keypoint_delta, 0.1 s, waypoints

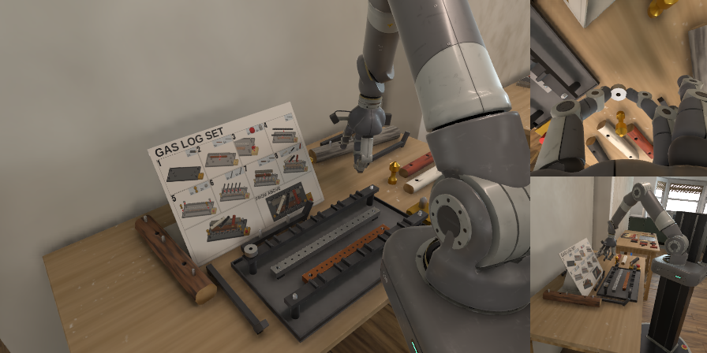R 247 556 932, -7 100 0, 3 0 100, 22, tips 0 -24 175, 30 104 172, 0 21 178, -30 105 172. Base. Camera 644, -3 54 84, 100 6 0

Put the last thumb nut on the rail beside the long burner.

R513493482513502525488499491t500512495i500495502m500481493r500503498 B500500500
